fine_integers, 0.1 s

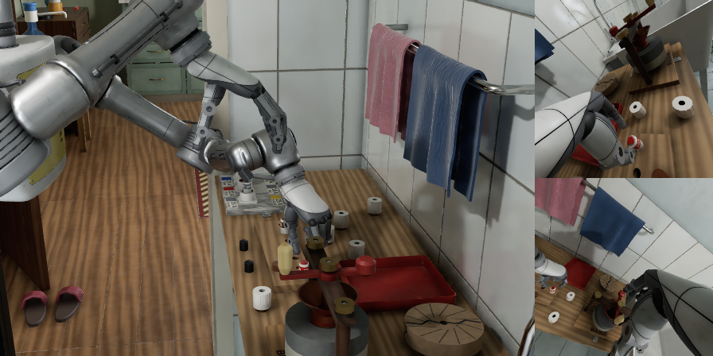R 536 -290 1168, 0 0 -100, 100 0 0, 104, tips 9 -10 133, 25 112 135, 7 113 135, -11 113 131. L 650 -51 855, 0 0 -100, -70 72 0, 23, tips 14 -24 134, 16 -78 135, 7 -47 80, -11 -44 71. Base. Camera 625 -1321 1492, -4 94 -35, 100 4 0
53636,-29026,116801,-22192,-22197,8,10370,876,-995,13308,2489,11223,13493,653,11267,13535,-1137,11306,13135,65037,-5096,85476,-11791,29081,-26,2266,1415,-2358,13390,1612,-7788,13547,660,-4701,7966,-1070,-4380,7147,0,0,0

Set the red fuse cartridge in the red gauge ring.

53633,-29008,116806,-22194,-22203,18,10370,876,-993,13308,2491,11222,13493,654,11266,13535,-1140,11305,13136,65024,-4906,85467,-11794,29078,-26,2262,1446,-2400,13395,1597,-7739,13540,654,-4717,7984,-1070,-4376,7116,1,-6,-1
